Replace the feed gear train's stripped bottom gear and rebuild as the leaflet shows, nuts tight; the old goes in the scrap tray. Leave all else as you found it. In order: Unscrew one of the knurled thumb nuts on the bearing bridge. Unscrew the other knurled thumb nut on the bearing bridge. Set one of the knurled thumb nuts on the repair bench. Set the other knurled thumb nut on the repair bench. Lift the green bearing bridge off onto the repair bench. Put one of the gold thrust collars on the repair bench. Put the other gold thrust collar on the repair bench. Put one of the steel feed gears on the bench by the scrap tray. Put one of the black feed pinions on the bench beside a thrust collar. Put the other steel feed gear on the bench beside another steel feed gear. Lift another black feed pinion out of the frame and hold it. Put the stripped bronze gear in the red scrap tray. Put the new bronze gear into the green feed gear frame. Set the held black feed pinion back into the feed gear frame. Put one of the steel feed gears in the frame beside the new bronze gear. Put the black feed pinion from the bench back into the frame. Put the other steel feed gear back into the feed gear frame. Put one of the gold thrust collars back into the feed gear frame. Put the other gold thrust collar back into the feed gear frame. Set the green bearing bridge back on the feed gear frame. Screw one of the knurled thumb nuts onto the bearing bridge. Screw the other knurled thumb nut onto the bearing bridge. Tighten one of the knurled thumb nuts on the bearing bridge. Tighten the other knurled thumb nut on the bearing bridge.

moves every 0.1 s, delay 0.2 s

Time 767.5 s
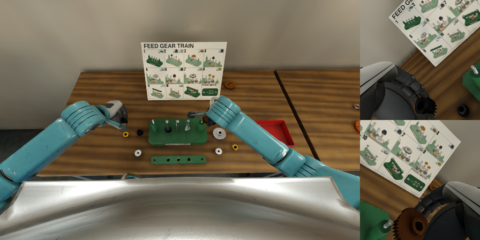C559 R539631333500600500534500594058t515510624i524582625m506583625e589598264 L442627327500600500501500400021t515473624i524436625m506437626e389588252

R563501497500515499500e531488481
R563502497500515499500e529487481
R562502496500516499500e527485482
R563502497500516500500e525484483
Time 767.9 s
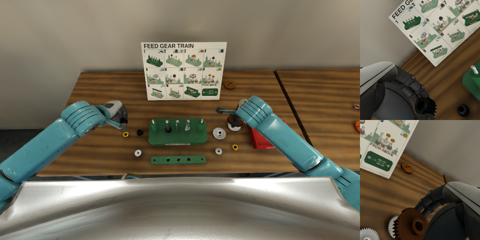C559 R569632331500600500557500582058t515510624i524582625m506583625e603593255 L442627327500600500501500400021t515473624i524436625m506437626e389588252

R563503497500516500500e522484484
R561506497500515499500e519486486
R556510497500514499500e514488488
R544523497500511499500e505496491
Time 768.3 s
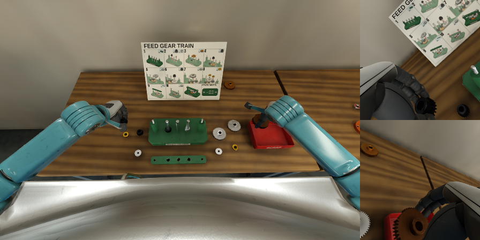C559 R596634330500600500574500567058t515510624i524582625m506583625e612587248 L442627327500600500501500400021t515473624i524436625m506437626e389588252

R530536498500508499500e496504494
R515545499e489511498
R505548500500502500500e485515501
R499547500e483515503
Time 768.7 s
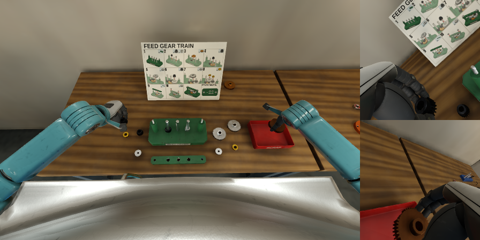C559 R610648329500600499582500558058t515510624i524582625m506583625e612588246 L442627327500600500501500400021t515473624i524436625m506437626e389589252

R498542500e483513504
R498529500e487509503
R498518499e492506502 Lt503484496i498513496
R498507500e497503501
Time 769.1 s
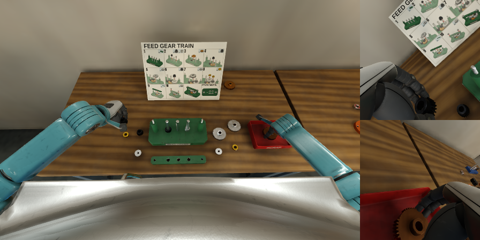C559 R610665329500600499582501557058t515510624i524582625m506583625e605593247 L442627327500600500501500400021t515473624i524436625m506437626e389589252

hold
R499500500
hold
R500501500t501517499i500492500m500492499
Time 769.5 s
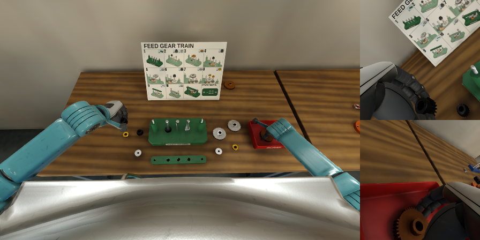C559 R610667329500600500582500557059t515509624i524583626m506583625e604594248 L442627327500600500501500400021t515473624i524437625m506437626e389589253

Rt500506500i500497500m500497500
R500500500t500499500i500501500m500501500
Rt500499500i500501500m500501500
Rt500499500i500502500m500502500
R500495500t500498500i500503500m500502500
R500487500t500495500i500506500m500506500
R500473500t500490500i500511500m500511500
R500463501500499500500t500492500
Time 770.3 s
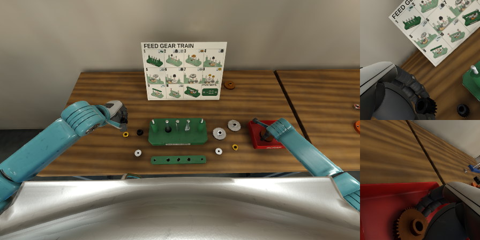C559 R610666329500600500582500557064t515506624i524586626m506586625e605593247 L442627327500600500501500400021t515473624i524437625m506437626e389588252

R500456506500496500500
R499455514500493500500e517483507
R498460527500487500500
R497467539500480500500
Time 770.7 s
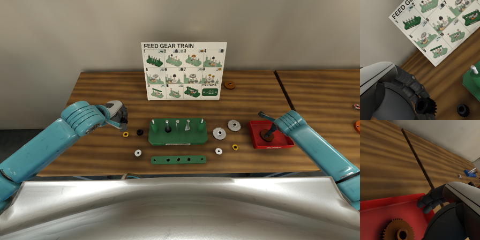C559 R610650331500600500580500560083t515498624i524596626m507596626e612587247 L442627327500600500501500400021t515473624i524437625m506437626e389588253

R496472546500476500500
R496474548500475500500
R496478542500478501500
R497482534500482501500
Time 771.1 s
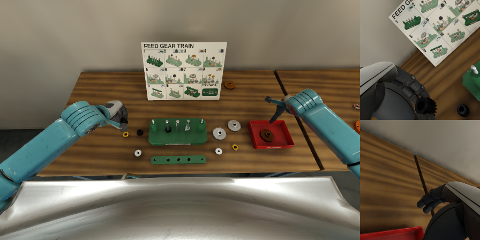C559 R608635350501600500555500583084t515497624i524596626m506596626e614582259 L442627327500600500501500400021t515473624i524437625m506437626e389589252

R498488523501487500500
R499493514501492500500
R499497506
hold
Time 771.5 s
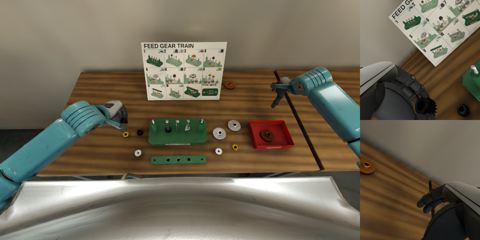C559 R607629360501600500538500592084t515498624i524596626m506596626e613579266 L442627327500600500501500400021t515473624i524437625m506437626e389589252

hold
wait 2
B500500501
B501495508
B504485522
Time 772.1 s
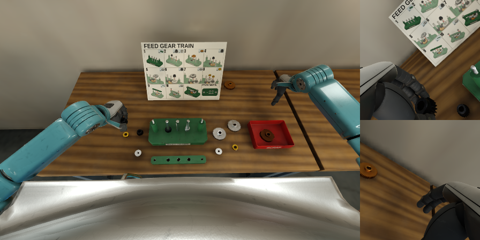C559 R607629361500600500537500593084t515498624i524596626m506596626e613579267 L442627327500600500501500400021t515473624i524437625m506437626e389589252

B508474538
B512465551
B514459561
B515455567
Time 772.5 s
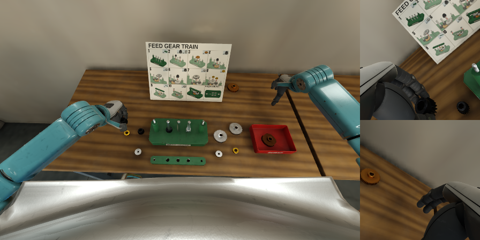C559 R608629361501600500537500593084t515498624i524596626m506596626e615579270 L443627327500600500501500400021t515473624i524437625m506437626e391589251

B516454568
B515456566
Lt501483496m500504499 B513460560
B511467550
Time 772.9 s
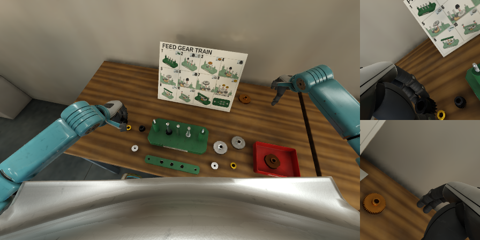C559 R607629361500600500537500593084t515498624i524596626m506596626e615579271 L442627327500600500501500400021t515473624i524437625m506437626e391588251

B508476537
B505486522
hold
hold
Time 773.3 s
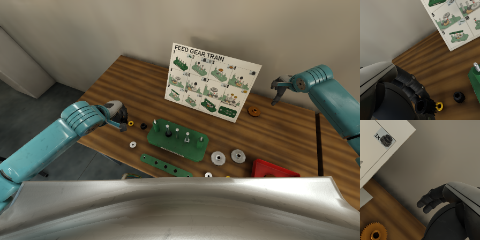C559 R607629361500600500537500593084t515498624i524596626m506596626e613579267 L442627327500600500501500400021t515473624i524437625m506437626e389588252

hold
hold
hold
hold
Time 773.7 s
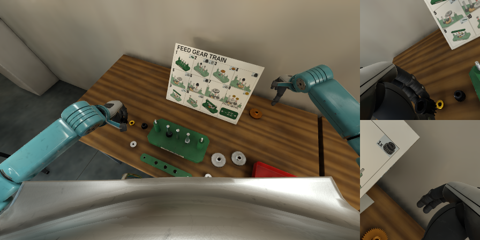C559 R607629361500600500537500593084t515498624i524596626m506596626e614579267 L442627327500600500501500400021t514473624i524437625m506437626e389589253

hold
R499506500
R499513500
R499522501
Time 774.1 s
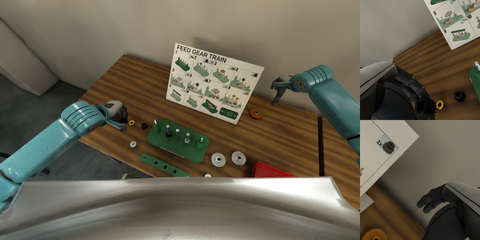C559 R607630361500600500537500593084t515498624i524596626m506596626e613579267 L442627327500600500501500400021t514473624i524437625m506437626e389589253

R499528501
R497531501
R498530501
R498530501
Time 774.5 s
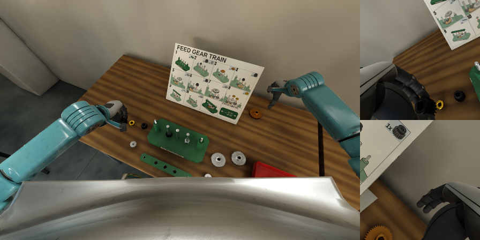C559 R607639362500600500537500593084t515498624i524596626m506596626e609583267 L442627327500600500501500400021t514473624i524437625m506437626e389589252

R498531501500499500500 Lt503484496m500505498
R498531501
R498529501
R498524501
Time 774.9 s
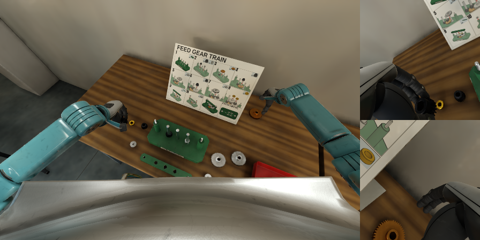C559 R606654362500600500536500593084t515498624i524596626m506596626e604587269 L442627327500600500501500400021t515473624i524437625m506437626e389589252

R498517501
R499509500
hold
hold
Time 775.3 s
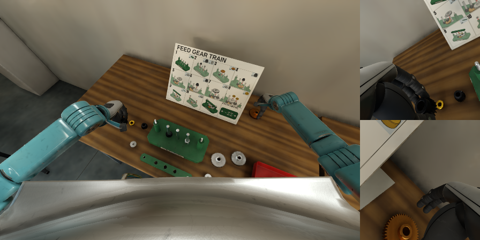C559 R605661363500600500536500593084t515498624i524596626m506596626e600589271 L442627327500600500501500400021t515473624i524437625m506437626e389589252

hold
R500507500t501502500i499498500m500498500
R500514500t501504500i499496500m500495500
R499517500t500504500
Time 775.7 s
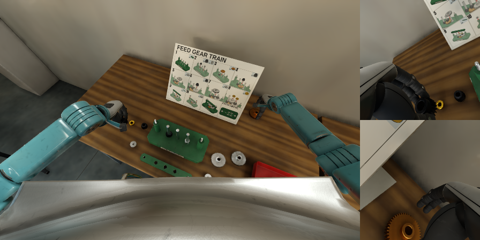C559 R605663362500600500536500593083t515498625i524596626m506596625e599589271 L442627327500600500501500400021t515473624i524437625m506437626e389589253

R499515500t500504500i500496500m500495500
R499509500t500504500i500496500m500495500
Rt500504500i500496500m500495500
Rt500504500i500496500m500495500
